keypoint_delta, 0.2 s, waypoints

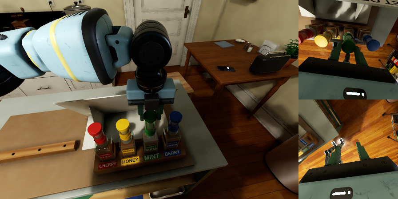R 438 253 203, 0 100 0, 99 0 -16, 49. L 3 301 232, 0 100 0, 100 0 5, 40. Base. Head -1 45. Camera 575, 0 71 71, 100 0 0

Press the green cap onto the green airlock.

R500500500 L500514501486500497514500499 B500500500
